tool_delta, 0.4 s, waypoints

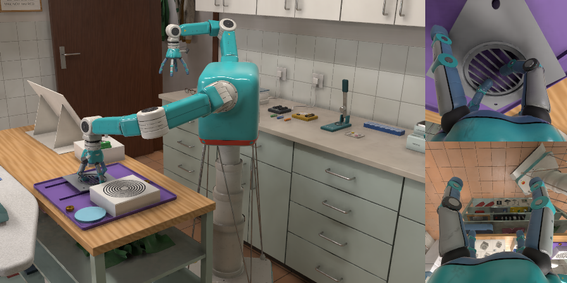R -199 423 2394, 0 100 0, -9 0 -100, 126, tips 0 -73 123, 72 0 123, 0 72 123, -72 0 123. L -447 696 1580, -7 100 -7, -76 -10 -64, 21, tips 0 17 111, 89 0 115, 0 -18 110, -91 0 113. Base. Camera 710, 0 32 95, 100 -1 0

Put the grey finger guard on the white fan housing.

R500500500i500500500r500500500 L489498455500500500485t500488492i496500503m500518488r507500505 B500500500
